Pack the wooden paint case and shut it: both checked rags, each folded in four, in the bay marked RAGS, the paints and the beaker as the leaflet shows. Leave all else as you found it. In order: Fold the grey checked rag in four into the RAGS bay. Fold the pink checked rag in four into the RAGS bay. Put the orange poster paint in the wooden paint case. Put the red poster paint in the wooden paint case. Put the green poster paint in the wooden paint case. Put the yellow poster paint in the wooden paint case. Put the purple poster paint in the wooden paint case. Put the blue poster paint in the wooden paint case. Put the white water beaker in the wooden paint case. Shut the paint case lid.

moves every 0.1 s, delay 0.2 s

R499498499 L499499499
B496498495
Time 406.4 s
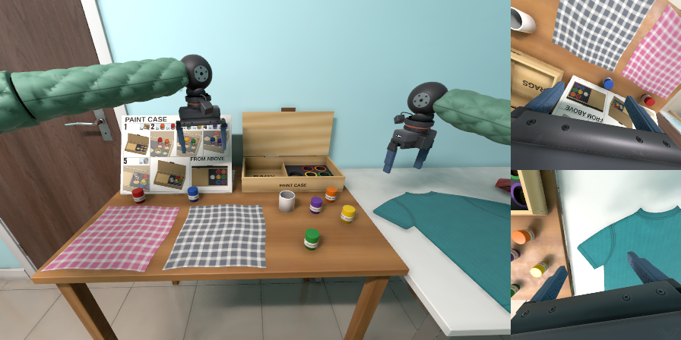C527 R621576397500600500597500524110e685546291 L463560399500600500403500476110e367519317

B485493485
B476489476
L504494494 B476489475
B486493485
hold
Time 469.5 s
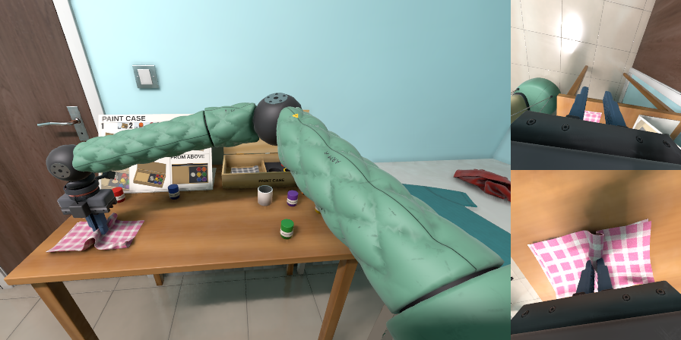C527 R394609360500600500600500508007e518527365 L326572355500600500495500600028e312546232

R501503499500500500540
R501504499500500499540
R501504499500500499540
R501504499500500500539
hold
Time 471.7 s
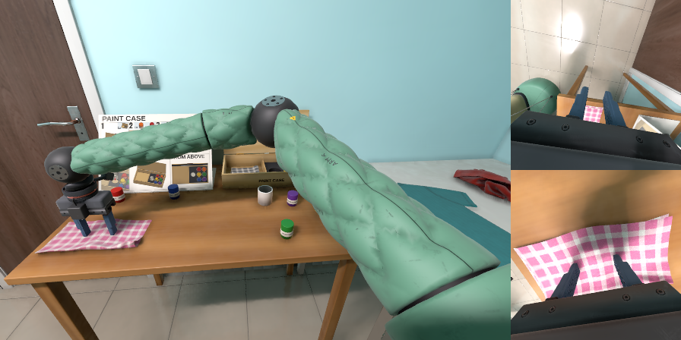C527 R393609360500600500600500508062e517528365 L327572355500600500495500600028e312546232

R501504499
hold
R501504500500500500490
R501504500500500500490
R501504499500500500490
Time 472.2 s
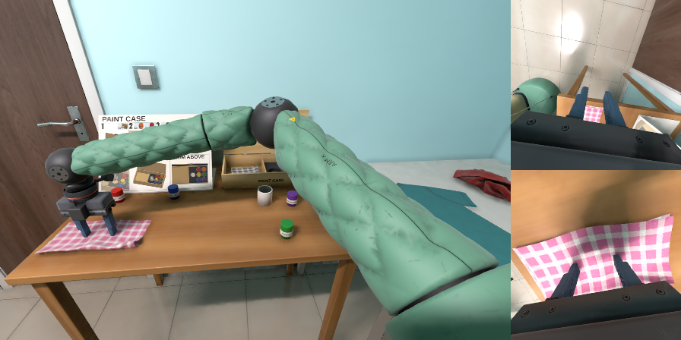C527 R392609360500600500600500508055e517528365 L326572355500600500495500600028e312546233

R501504499500500500490
R502504499500500500490
R502504499500500500490
R501504499500500500490
R501504499500500500490
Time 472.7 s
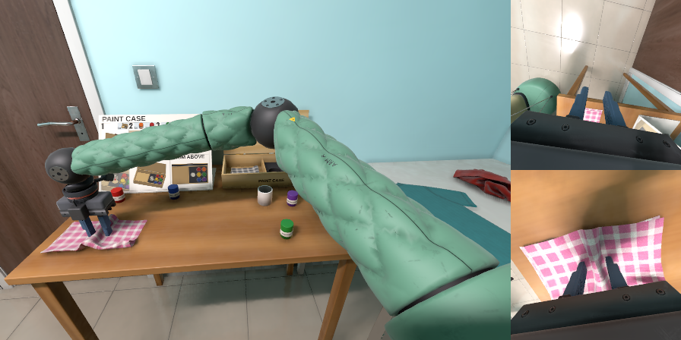C527 R392609360500600500600500508034e517528365 L326572355500600500495500600028e312546233

R501504499500500500490
R502504499500500500490
R502504499500500500492
R502504499500500500492
R502504499500500500494
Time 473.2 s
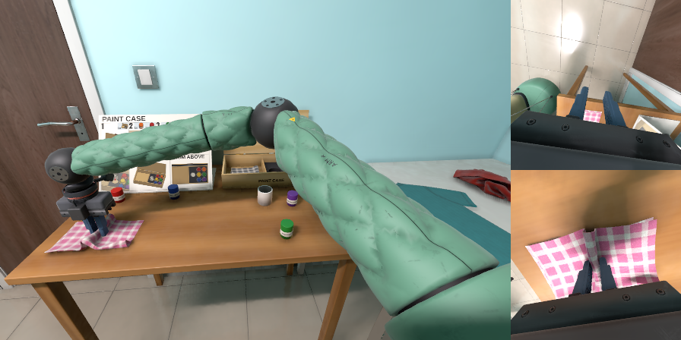C527 R392609360500600500600500508011e517528365 L326572355500600500495500600028e312546233

R502504499500500499495
R502504499500500499495
hold
hold
hold
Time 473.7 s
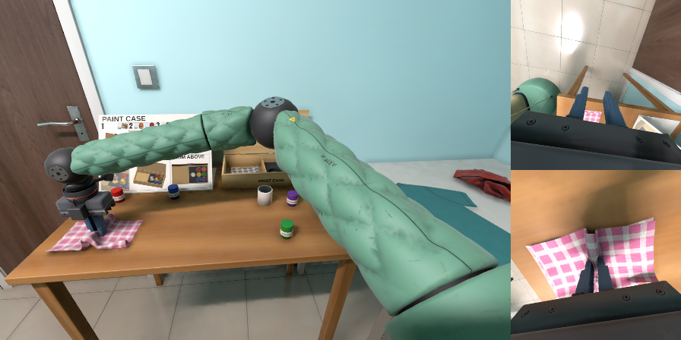C527 R392609360500600500600500508009e517528365 L326572355500600500495500600028e312546233

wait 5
R502498499
R502491499e495500498
R501486500e495496497
R501484499
hold
R502496499
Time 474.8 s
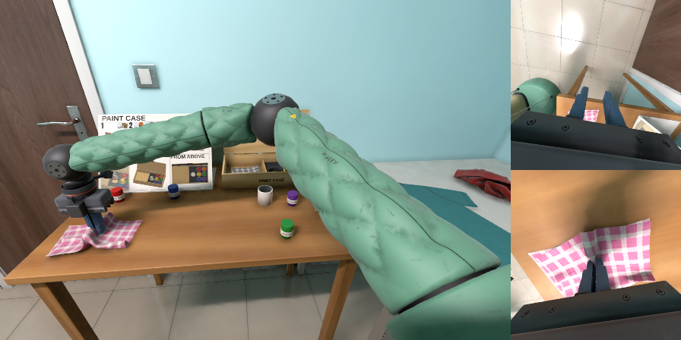C527 R393606360500600500600500508003e517525364 L327572355500600500495500600028e312546232

hold
hold
R501485499
R501469499
R501455499e497484494
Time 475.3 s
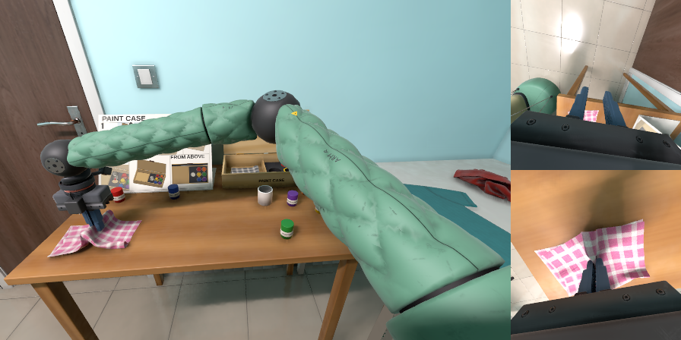C527 R393604360500600500600500508003e518524364 L327572355500600500495500600028e312546232

R501449499e497482493
R503446501e498482493
R506448503e501483494
R518456509500500501500e512486499
R530465516e525493505
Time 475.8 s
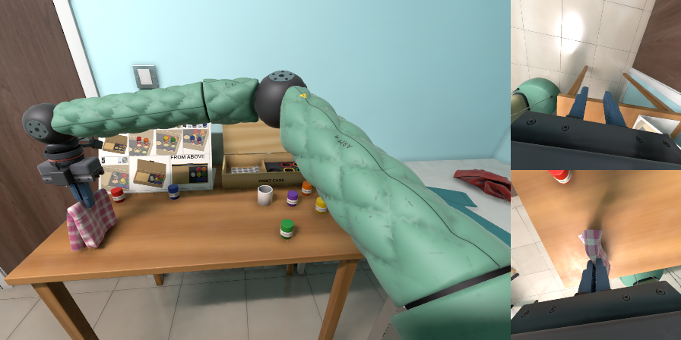C527 R393578360500600500600500508003e521511361 L327572355500600500495500600028e312546233

R540479521499499502500e533499509
R545489525e540503511
R546494525500500502500e539507511
R545494524500500502500e539507509
R546494525500500502500e540509508
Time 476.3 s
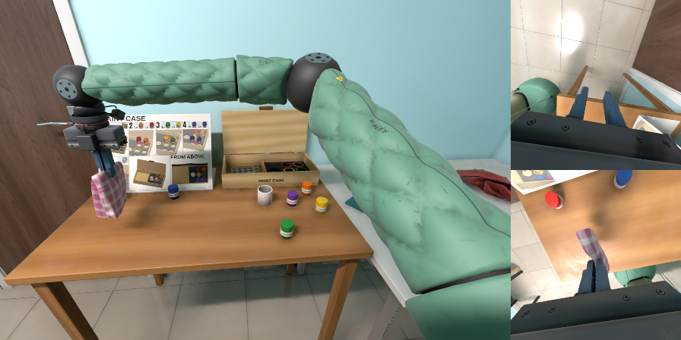C527 R412566371497600500600503509003e543508365 L326572355500600500495500600028e312546232

R546495525500500502500e539509506
R547495525499500502500e539509505
R546494525e536509503
R545494525500500502500e536510502
R546495525e537512501
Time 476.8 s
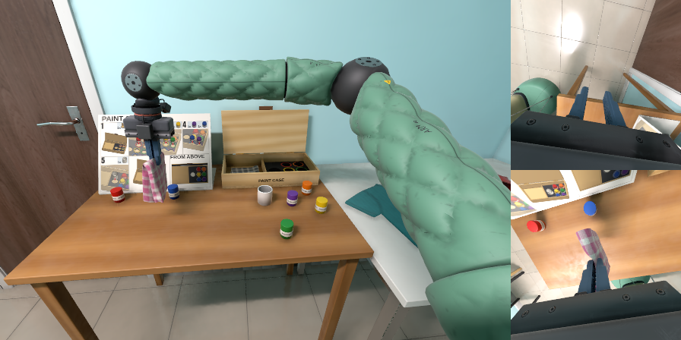C527 R437563385493600499599507509003e569510367 L326572354500600500495500600028e311546232

R546494525500500502500e535510499
R547495525500500502500e534510498
R547494525500500502500e533512498
R546494525e530512497
R544495526500500502500e528511496
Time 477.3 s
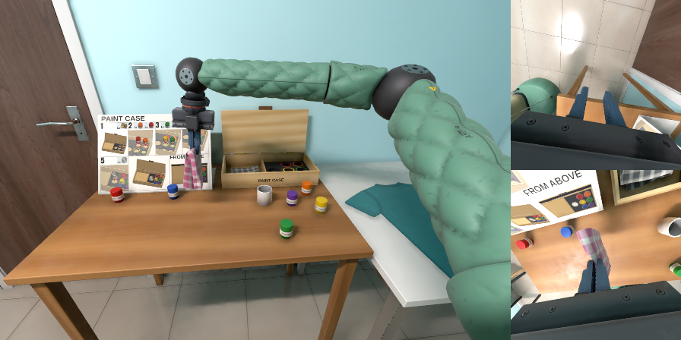C527 R462561399489599499599511509003e592514365 L326572354500600500495500600028e311546232

R543495530500500502500e524512497
R535496535500500502500e514513500
R526498541500500503500e503512503
R515499547500500503500e489511507
R506499550500500503500e477511511
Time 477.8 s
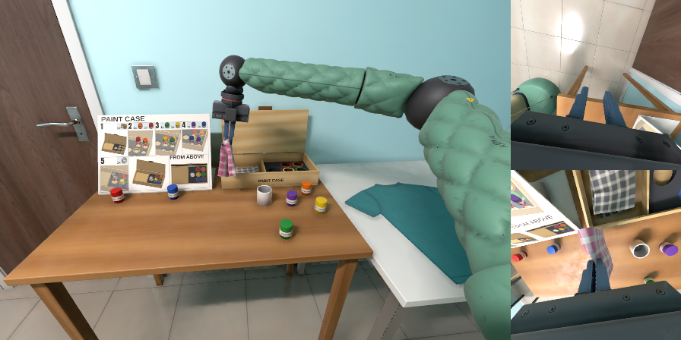C527 R483559417485599499598515509003e605519363 L326572354500600500495500600028e311546232

R500500552500500503500e469511513
R499500550500500503500e466510513
R498500540
R499500528501500501500
R500499514501500501500
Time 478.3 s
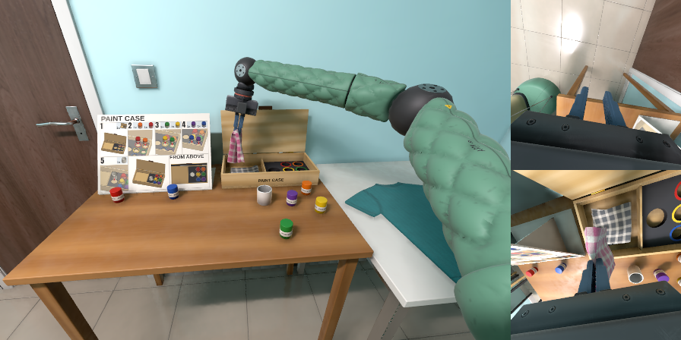C527 R485559445479598497597521509003e594523367 L326572354500600500495500600028e311546232

hold
hold
hold
hold
hold
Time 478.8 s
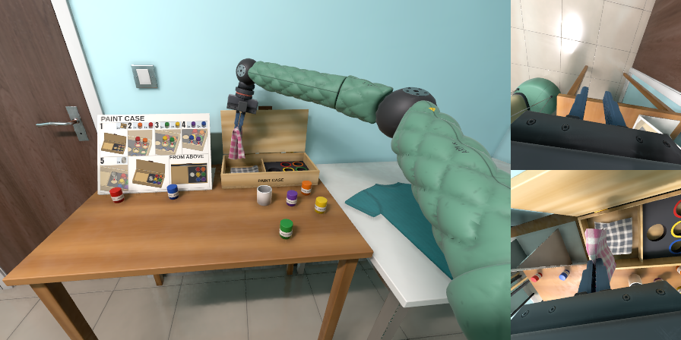C527 R485560450479598498597521509003e592524368 L326572354500600500495500600028e311546231

hold
hold
hold
hold
hold
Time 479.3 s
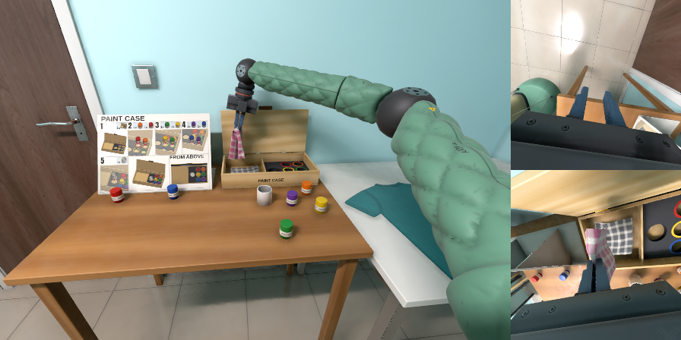C527 R485560450479598498597521509003e592524368 L326572354500600500495500600028e311546232

R502498499
hold
hold
hold
hold
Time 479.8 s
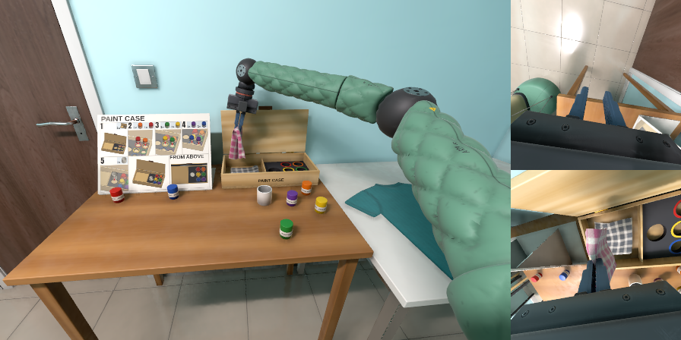C527 R485560450479598498597521509003e592524368 L326572354500600500495500600028e311546232

hold
hold
hold
hold
hold
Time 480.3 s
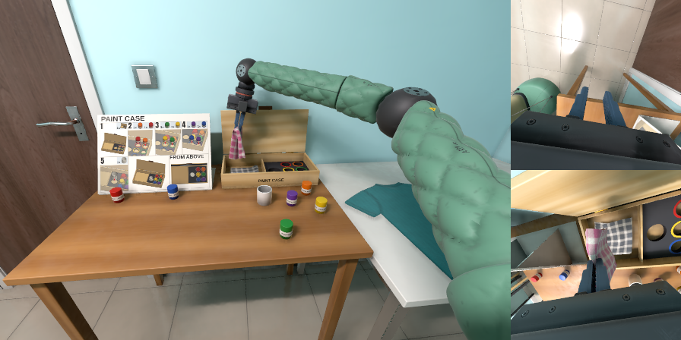C527 R485560450479598498597521509003e592524368 L326572354500600500495500600028e311546232

hold
hold
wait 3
R500512498500500502500
R498525498500500503500
R493532498500500504500e496521506
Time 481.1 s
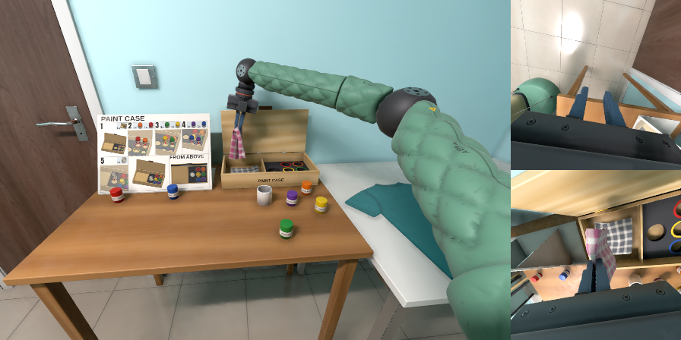C527 R485560450478598498597522509003e593525368 L326572354500600500495500600028e311546232

R484530497500500504500e488517507
R476525496499500504500
R472518496499500504500
R479516497
R491516498
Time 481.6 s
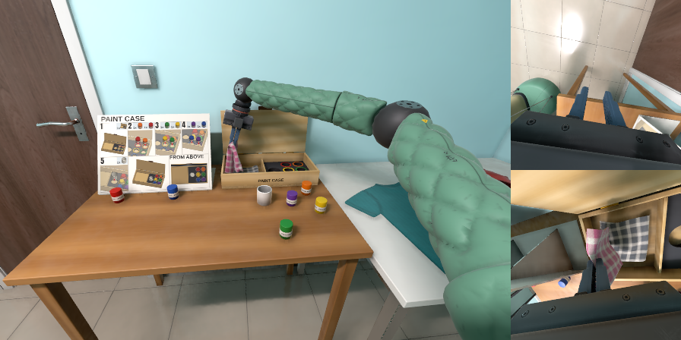C527 R476576449472596497595528509003e589533371 L326572354500600500495500600028e311546231

R507512499501500501500
R520509501500500502500e508509500
R528510502500500503500
R528512501500500503500
R528517502499500505500
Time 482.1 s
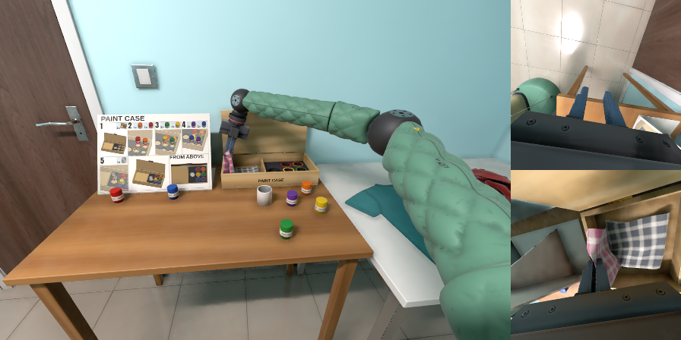C527 R477584449469595497595531509003e595538370 L326572354500600500495500600028e311546232

R526519502499500507500
R526520502499501507500e521520495
R524519501500500507500
R523518501500500508500
R522518501499500508500
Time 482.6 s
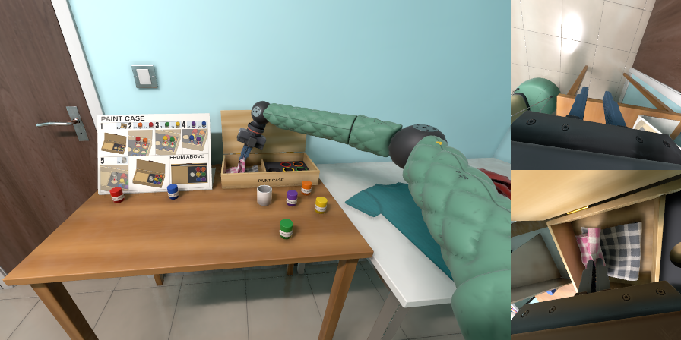C527 R491595450459591496591541508003e610547367 L326572354500600500495500600028e311546231

R519516501499500507500
R516514501499500506500
R509506500
R503501499500500501500
hold
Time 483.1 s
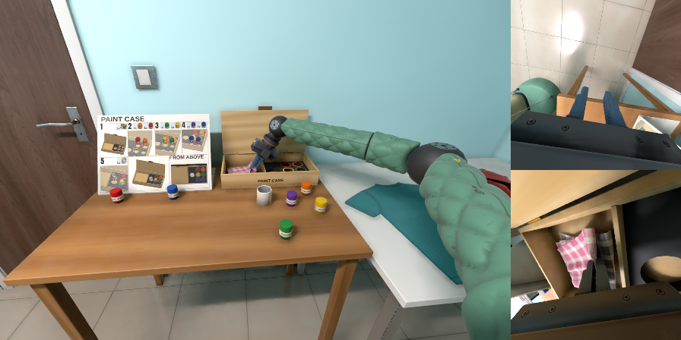C527 R501604451448585495585552507003e619556363 L325572354500600500495500600028e311546231

hold
hold
R501498500500500500510
R501498499
hold
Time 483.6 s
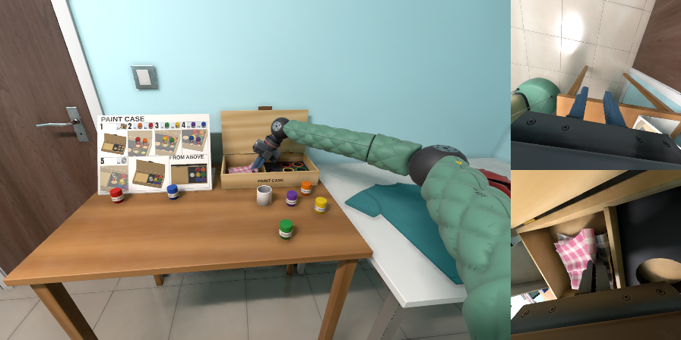C527 R501604451448585495585552508003e619556363 L325572354500600500495500600028e311546231

hold
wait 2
R502497500
R507489500
R512480500501500499503e498492501
R511478498501500495500e494484502
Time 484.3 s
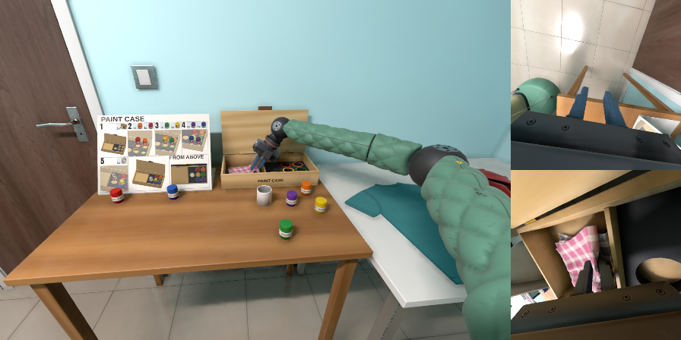C527 R502603451448585495585552508013e620556363 L325572354500600500495500600028e311546231

R507481496502500490507e489481504
R502484494503500485500
R501484493503501483504
R501486493503501483500
R502485494503500483504
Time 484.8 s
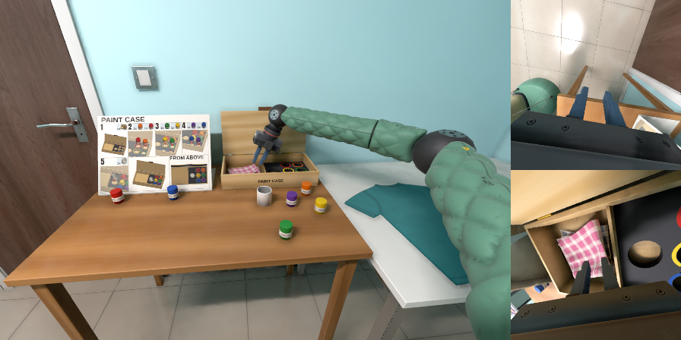C527 R505594449467594499594533509024e617544364 L325573354500600500495500600028e311546231

R503487493503500482500
R507488491503501483505e480478503
R515489484503501488500
R524491478504500492505
R533497473503500496500
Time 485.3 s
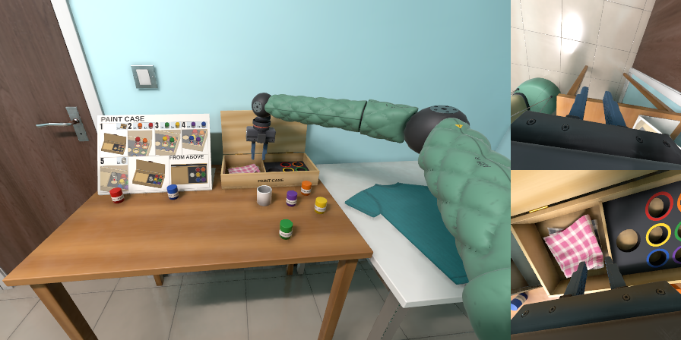C527 R508586444496600505600504509033e612531364 L326572354500600500495500600028e311546231

R538501471503500500505e537503483
R540504471503500501500e540505480
R540504470502500500505e538507479
R541504469502500500500e539510477
R540504470503500501505e538509475
